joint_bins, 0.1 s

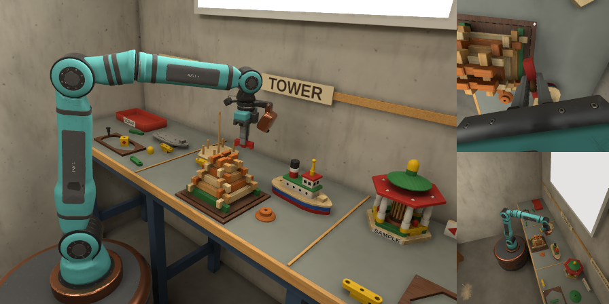R joints 8 1 96 0 83 40, 661 -79 183, 0 0 -100, 74 67 0, 15. Base. Camera 155 -1129 636, 36 85 -40, 93 -38 4

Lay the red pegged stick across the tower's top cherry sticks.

133 123 131 128 131 134 0 128 128 128
